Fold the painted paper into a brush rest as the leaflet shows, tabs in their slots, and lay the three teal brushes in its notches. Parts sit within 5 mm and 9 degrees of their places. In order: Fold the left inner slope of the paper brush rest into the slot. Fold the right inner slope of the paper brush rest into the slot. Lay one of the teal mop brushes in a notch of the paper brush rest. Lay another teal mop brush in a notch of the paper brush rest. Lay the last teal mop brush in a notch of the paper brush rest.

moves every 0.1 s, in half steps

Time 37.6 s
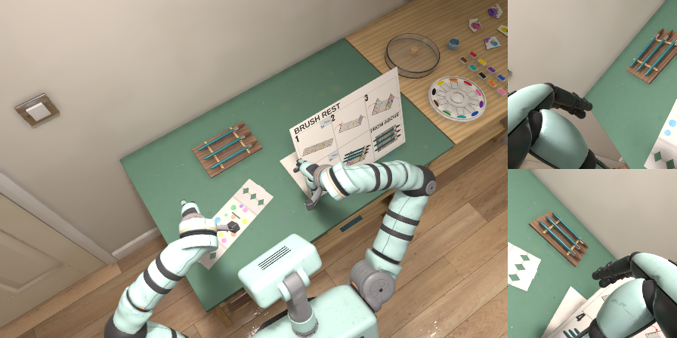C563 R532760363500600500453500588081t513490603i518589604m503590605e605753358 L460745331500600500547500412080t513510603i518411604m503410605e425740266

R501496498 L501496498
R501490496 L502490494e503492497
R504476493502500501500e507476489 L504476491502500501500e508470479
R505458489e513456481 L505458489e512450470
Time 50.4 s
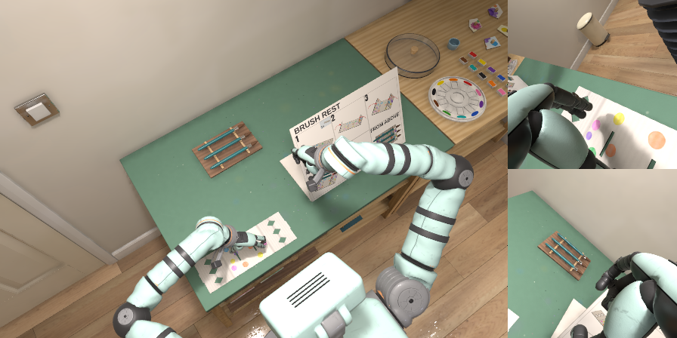C563 R527735358495599486449509586029t513511591i513568591m505537562e611717347 L488813333499600500402499480080t513510603i518411604m504411606e419768275

R466528456464494517500e494516513 L501496496
R460526446456496519500e494516513
R457524437446498523500e492520514
R454518430436502524500e494522515
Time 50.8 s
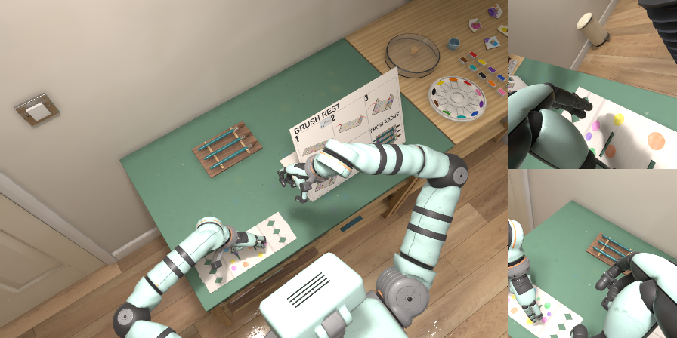C563 R517741345481586452444530577029t513511591i513568591m505537562e610720349 L488813333499600500402499480080t513510603i518411604m504411606e419768275

R455506426425506526500e496524515
R454492424415512525500e496526515
R454476430403520522500e495530517
R455460445394528518500e497534518
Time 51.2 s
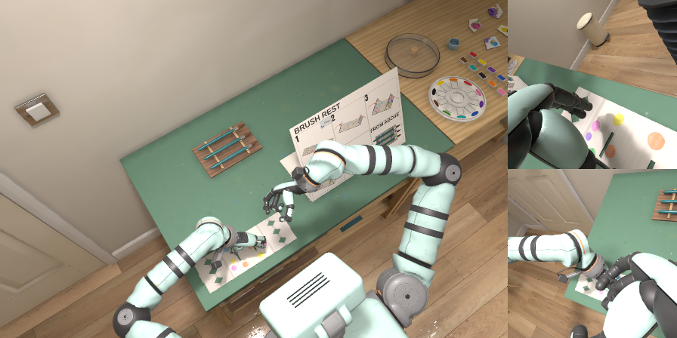C563 R506737328461534414444565551029t513511591i513568591m505537562e609725352 L488813333499600500402499480080t513510603i518411604m504411606e419768275

R455448467387534514500e500534516
R454446494378540507500e495538517
R454448525370544499500e497542518
R457462555366548491500e496540515
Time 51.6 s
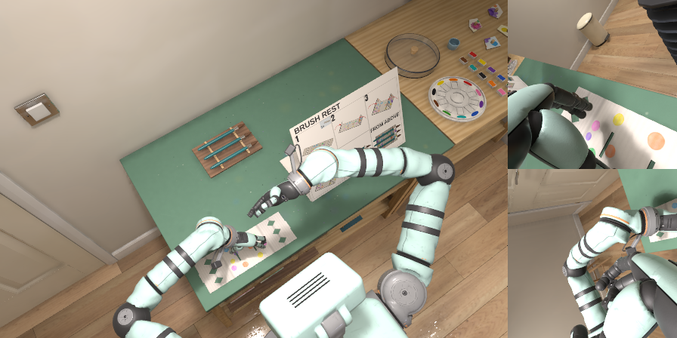C563 R495723331435458437450586493029t513511591i513568591m505537562e609732355 L488813333499600500402499480080t513510603i518411604m504411606e419768275

R460486582362550482500e500542515
R467518603362552476500e500544515
R475554609361552470500e503540511
R486590606362552466500
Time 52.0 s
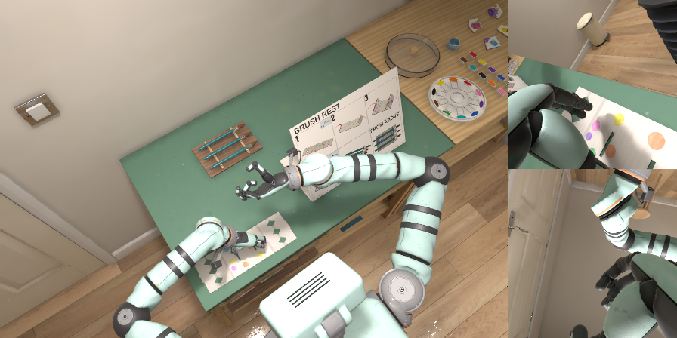C563 R488730356416451523450554433029t513511591i513568591m505537562e609740358 L488813333499600500402499480080t513510603i518411604m504411606e419768275

R498620595368550461500
R512642571373548456500e500534506
R528654545380548454500e503534505
R540658515387546451500e501532504
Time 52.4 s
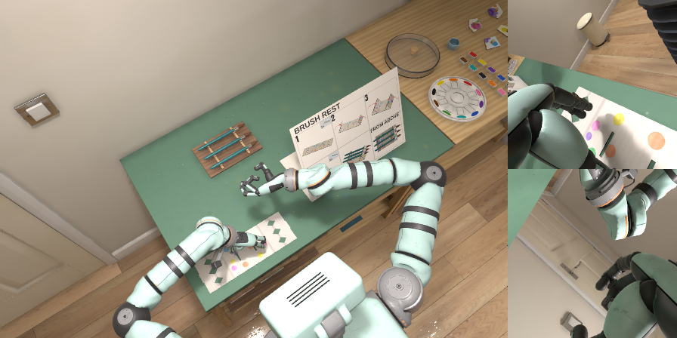C563 R492765372430525567431502428029t513511591i513568591m505537562e611749359 L488813333499600500402499480080t513510603i518411604m504411606e419768275

R549648488395540452500e501526502
R554634469405536452500e501524502 L501498498
R557616455417532453500e499522502
R558596445427526454500e499522502
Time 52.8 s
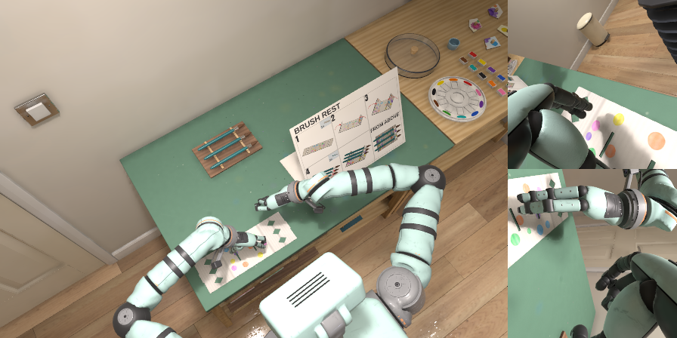C563 R505796364466584542412487454029t513511591i513568591m505537562e612754359 L488813333499600500402499480080t513510603i518411604m504411606e419768275

R555574442437522458500e498520501
R548556444448518463500e498518501
R540542451458514470500e498516501
R534528459467510477500e496512501
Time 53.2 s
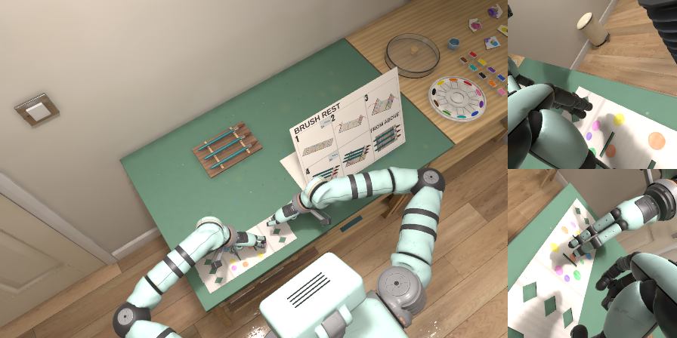C563 R516809351493599509405496469029t513511591i513568591m505537562e613758359 L488813333499600500402499480080t513510603i518411604m504411606e419768275

R524516471476506481500e499510502
R513506483487504488500
R504500491
R501498496
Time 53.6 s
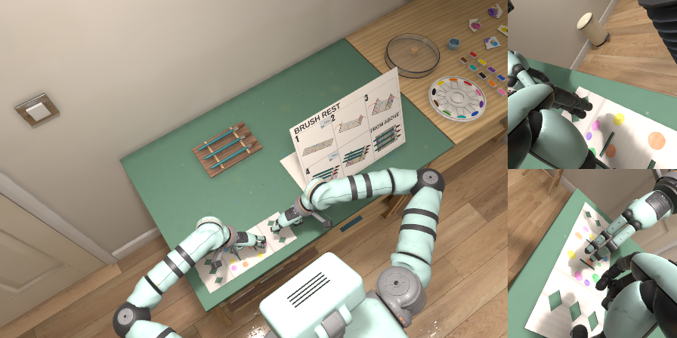C563 R519811348500600500404500472029t513511591i513568591m505537562e613759359 L488813333499600500402499480080t513510603i518411604m504411606e419768275

R501498498500500500500
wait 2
Lm500503500
Li498500500m499518497
Li496500500m500541484
Li496500500m501547465
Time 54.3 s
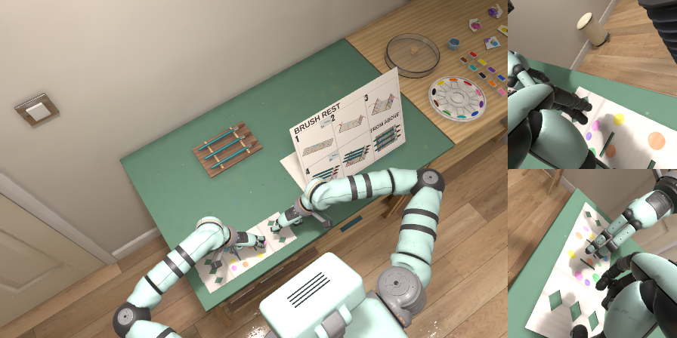C563 R519811348500600500404500472029t513511591i513568591m505537562e613759359 L488813333499600500402499480077t513510603i516411604m503430602e419768275

Li497500500m502534461
hold
hold
Lm500500496
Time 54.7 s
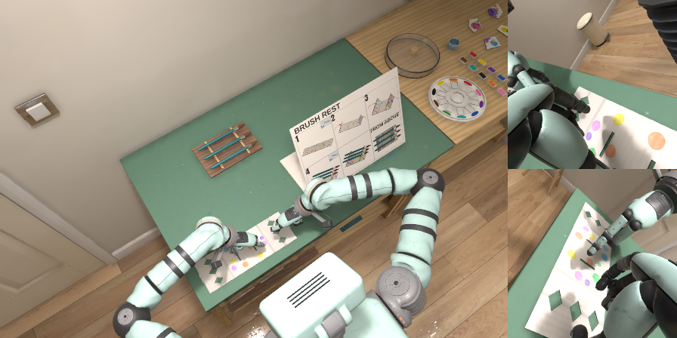C563 R519811348500600500404500472029t513511591i513568591m505537562e613759359 L488813333499600500402499480060t513510603i513411604m505464564e419768275

Lt500499500i500501500m500500498
R498498501500496500500 L488498491500496500500t500494501i500507501
R497502505500492500500 L470500482500490500500t500490499i500511496
R494506507500488500500 L447502472501484498500t500487494i500515489
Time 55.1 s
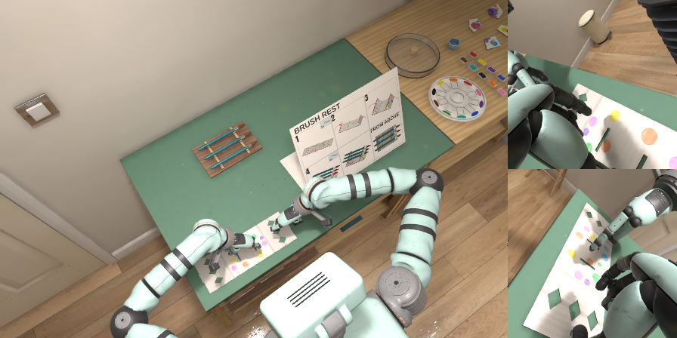C563 R519811349500600500405500469029t513511591i513568591m505537562e613760359 L485813331499600500403499477051t513505604i513418605m505463562e417768272

R494508509500484500500 L433502464501480498500t500487488i500513487
R494508509500482500500 L421504456500476500500t500490488i500505493e464486418
R493508511500482500500 L413506452500474500500t500497493i500503496e468482411
R493508511502482501500 L421504456498476499500t500497497i500500499
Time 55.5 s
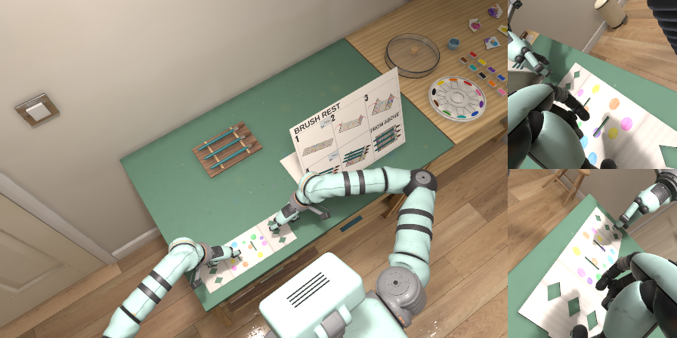C563 R517814352500600499410500457029t513511591i513568591m505537562e610763360 L468815323500600501409500459032t513491592i513430593m505464562e409765253

R494506509502484501500 L431504463498480499500t500492500i501509497m500500499
R496504507500488500500 L449502474500484500500t500498498i500501499m501500500
R498504506500492500500 L466500481500490500500t500493498i500507498m500500499
L480498489498494499500t500503498i499496500m500500501
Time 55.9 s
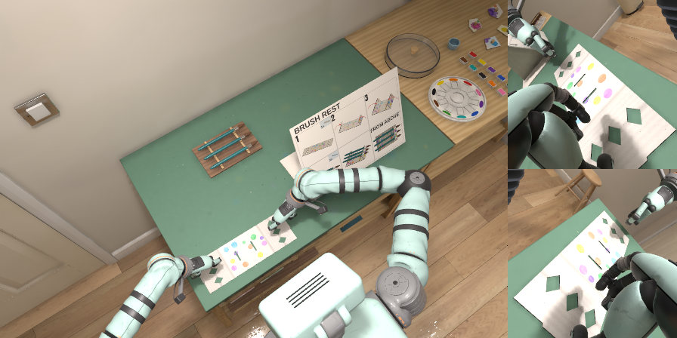C563 R516815353500600500415500448029t513511591i513568591m505537562e607765361 L456816317500600501414501448025t513487591i514435591m506464562e406762240

Lt499503500
L501498498
hold
R502498499 L502498499
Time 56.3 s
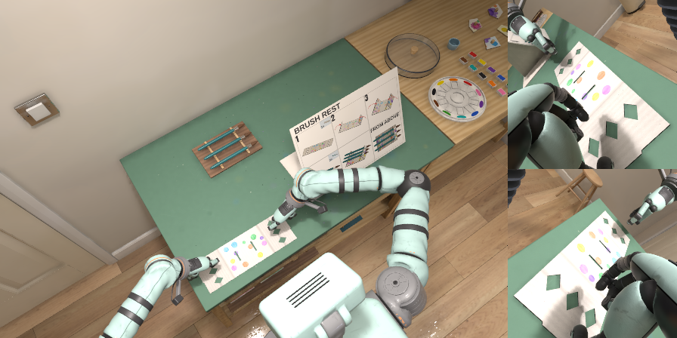C563 R516816354500600500415500448029t513511591i513568591m505537562e607765361 L455816316500600500415500448029t513490591i513432591m505464563e406762239

R502514499 L503514497
R503536497 L505534497
R503540497 L505540497
R502534499 L505532497
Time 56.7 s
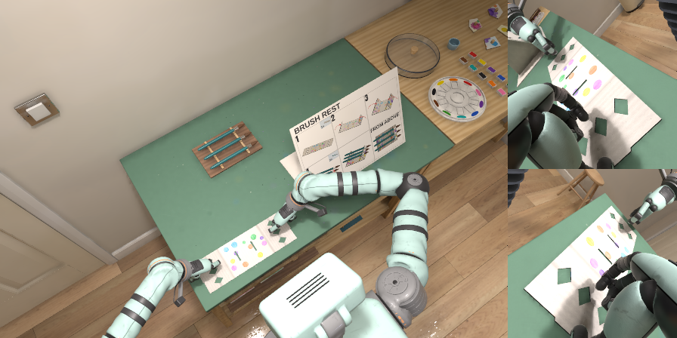C563 R517822353500600500415500448029t513511591i513568591m505537562e607769361 L456822316500600500415500448029t512490591i513432591m505464563e406765240

R502524499 L503524497
R502516499 L501516498
R501508498 L501508498
hold
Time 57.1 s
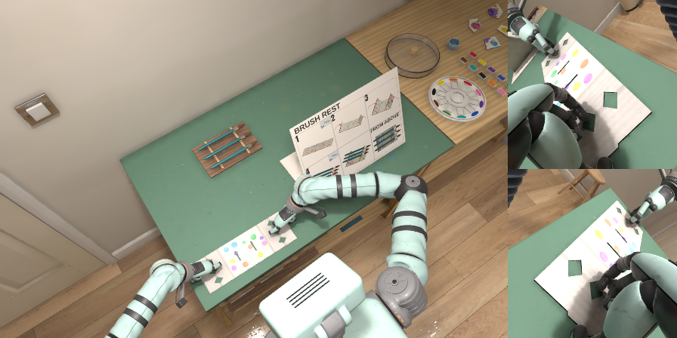C563 R517826353500600500415500448029t513511591i513568591m505537562e607771360 L456826316500600500415500448029t512490591i513432591m505464563e406768240

Lt501500500
hold
Rt500501500i500499500 Lt501498500i500501501
Rt500505500i500495500 Lt502494500i501505501
Lt501494500
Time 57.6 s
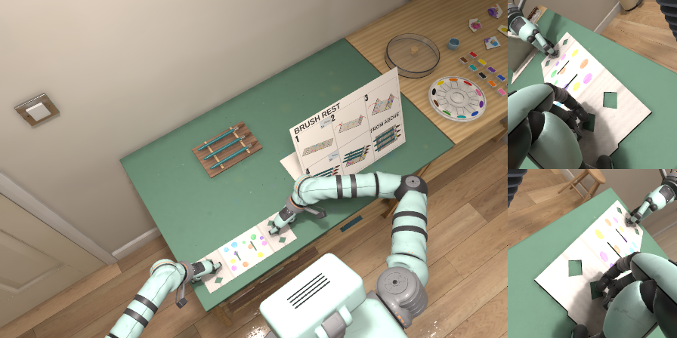C563 R517826353500600500415500448027t513512590i513566591m505537562e607771360 L456826316500600500415500448026t513487591i513433591m505464563e406768240

Rt501505500
Rt501501500i501495500 Lt500502500i501505500
Rt500499500 Li500505500
Ri500496501 Li500505500
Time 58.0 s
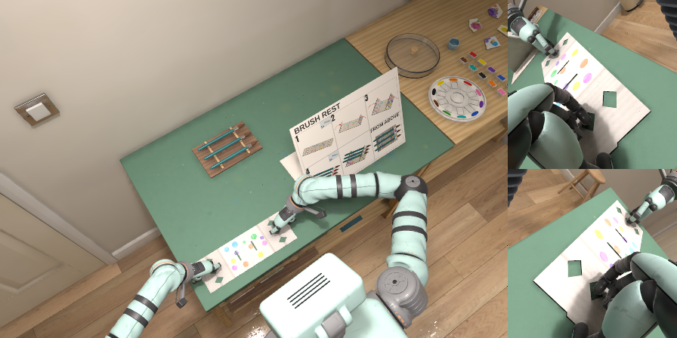C563 R517826353500600500415500448023t513513590i514560591m505537562e607771360 L456826316501600500415500448023t513487591i514439591m505464563e406768240

Ri500496501 Li500505500
Ri500496500 L501500498i501505500
Ri500495500 Li501505500
Ri500495500 Li501505500
